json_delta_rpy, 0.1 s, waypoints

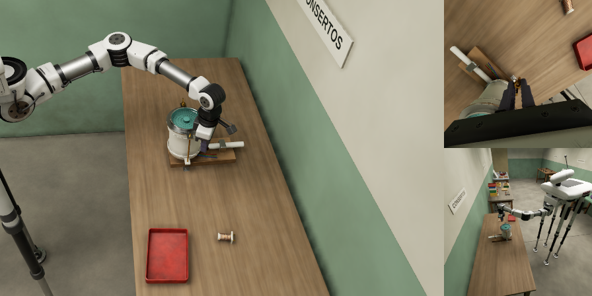R 746 -301 201, 0 1 -100, -75 -66 -1, 13. Base. Camera 182 -1041 1200, 45 52 -73, 83 -54 13

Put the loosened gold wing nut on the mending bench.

{"arm": {"position": {"x": 6.5, "y": -20.3, "z": -51.0}, "rotation": {"roll": -0.4, "pitch": 0.0, "yaw": 0.1}, "grip": 0.00}, "base": {"forward": 0.1, "left": 0.2, "turn_left": 0.0}}
